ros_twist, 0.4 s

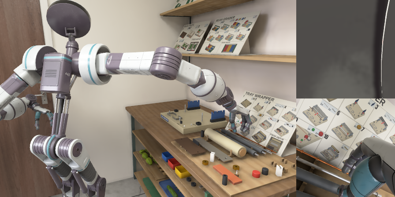R 215 -989 916, 2 -6 -100, 50 -86 7, 31, tips 21 32 154, 30 84 154, 6 84 155. L 154 341 844, -36 -28 -89, -25 95 -19, 93, tips 21 -1 153, 30 -115 154, 6 -115 154. Base. Camera -1045 -809 1397, 93 27 -24, 28 -96 -2

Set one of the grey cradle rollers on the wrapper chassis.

right_twist: {linear: {x: -0.037, y: -0.019, z: -0.034}, angular: {x: 0.30, y: 0.18, z: 0.22}}
right_gripper: {position: 0.031}
right_thumb: {thumb_x: 0.000, thumb_y: 0.000, thumb_z: 0.000}
right_index: {index_x: 0.000, index_y: 0.000, index_z: 0.000}
right_middle: {middle_x: 0.000, middle_y: 0.000, middle_z: 0.000}
left_twist: {linear: {x: 0.000, y: 0.000, z: 0.000}, angular: {x: 0.00, y: 0.00, z: 0.00}}
left_gripper: {position: 0.093}
left_thumb: {thumb_x: 0.000, thumb_y: 0.000, thumb_z: 0.000}
left_index: {index_x: 0.000, index_y: 0.000, index_z: 0.000}
left_middle: {middle_x: 0.000, middle_y: 0.000, middle_z: 0.000}
cmd_vel: {linear: {x: 0.000, y: 0.000}, angular: {z: 0.000}}
